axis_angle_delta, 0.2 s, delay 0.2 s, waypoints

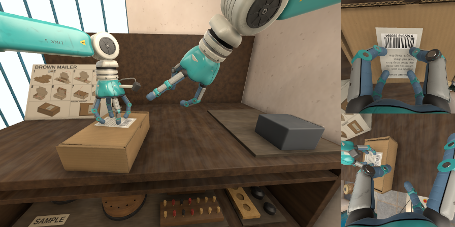R 499 -55 181, 52 41 -75, -58 -47 -67, 40, tips 0 -26 123, 96 0 109, 0 27 123, -96 0 109. L 570 153 89, -1 0 -100, -82 -57 0, 59, tips 0 37 123, 36 0 123, 0 -36 123, -36 0 123. Base. Head -5 21. Camera 171 -7 248, 93 -7 -35, -8 -100 0

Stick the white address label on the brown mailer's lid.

right position: 0.0 0.0 0.0; rotation: 0.85 -0.07 -0.53 0.4; gripper: 4.0; thumb: 0.0 0.1 0.0; index: -0.1 0.0 0.1; middle: 0.0 0.0 0.0; ring: 0.1 0.0 0.0
left position: 0.0 0.0 -0.4; rotation: -0.85 -0.21 0.48 0.7; gripper: 6.0; thumb: 0.0 0.0 0.0; index: 0.0 0.0 0.0; middle: 0.0 -0.1 -0.1; ring: 0.0 0.0 0.0
base: 0.0 0.0 0.0
